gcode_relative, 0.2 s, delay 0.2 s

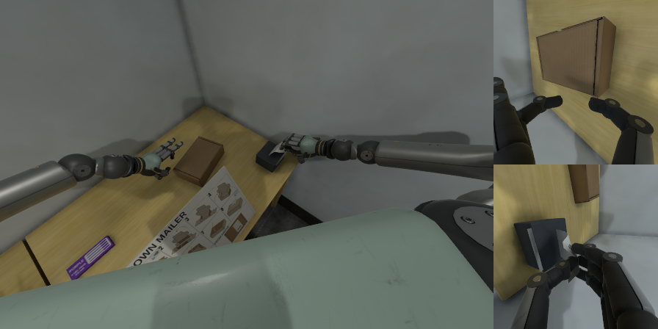R 538 -281 956, 63 58 -52, 40 34 85, 0, tips 0 -5 143, 23 3 144, 0 8 147, -23 3 145. L 569 229 926, 46 -44 -77, -56 52 -64, 36, tips 0 28 129, 23 -103 129, 0 -26 131, -23 -99 132. Base. Head -12 58. Camera 122 -15 1538, 52 -11 -85, -21 -98 0

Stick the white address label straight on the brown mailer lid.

T1 G91 G1 X0.1 Y0.1 Z2.4
